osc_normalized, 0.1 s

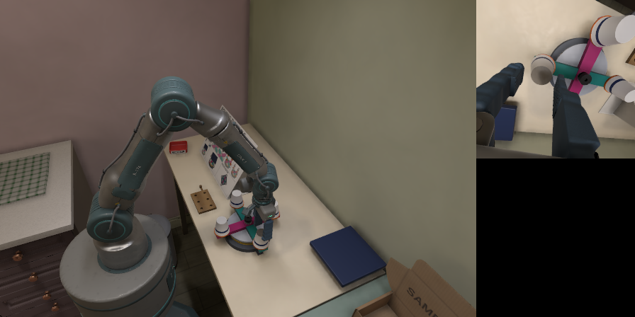R 498 52 149, -2 11 -99, -25 96 11, 54. Base. Camera 305 -670 1022, 13 78 -61, 99 -16 0

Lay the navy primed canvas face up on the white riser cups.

[0.015, -0.004, 0.048, 0.066, 0.020, -0.084, 0.37, 0.000, 0.000, 0.000]
